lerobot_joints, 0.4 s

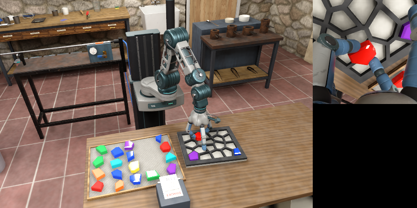R joints -25 6 12 130 0 38 112, 487 166 878, 0 0 -100, -5 -100 0, 28, tips 0 -24 156, 97 0 156, 0 23 157, -109 0 151. Torso joints 584. Base. Camera 1409 -202 1729, -82 14 -55, 20 98 -5
{"j1.pos": -24.9, "j2.pos": 5.8, "j3.pos": 12.1, "j4.pos": 130.3, "j5.pos": -0.1, "j6.pos": 37.7, "j7.pos": 112.1, "grip.pos": 17, "thumb_x.pos": 0.0, "thumb_y.pos": -24.0, "thumb_z.pos": 156.3, "index_x.pos": 97.0, "index_y.pos": 0.0, "index_z.pos": 155.7, "middle_x.pos": 0.0, "middle_y.pos": 22.6, "middle_z.pos": 157.0, "ring_x.pos": -108.6, "ring_y.pos": 0.0, "ring_z.pos": 150.6, "t1.pos": 584.0, "forward.pos": 0.0, "left.pos": 0.0, "turn_left.pos": 0.0}

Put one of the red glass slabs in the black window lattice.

{"j1.pos": -27.9, "j2.pos": 7.3, "j3.pos": 15.9, "j4.pos": 130.8, "j5.pos": -0.4, "j6.pos": 33.1, "j7.pos": 121.5, "grip.pos": 8, "thumb_x.pos": 0.0, "thumb_y.pos": -5.2, "thumb_z.pos": 147.5, "index_x.pos": 97.4, "index_y.pos": 0.0, "index_z.pos": 155.3, "middle_x.pos": 0.0, "middle_y.pos": -7.3, "middle_z.pos": 139.1, "ring_x.pos": -108.3, "ring_y.pos": 0.0, "ring_z.pos": 150.8, "t1.pos": 584.1, "forward.pos": 0.1, "left.pos": 0.0, "turn_left.pos": 0.0}
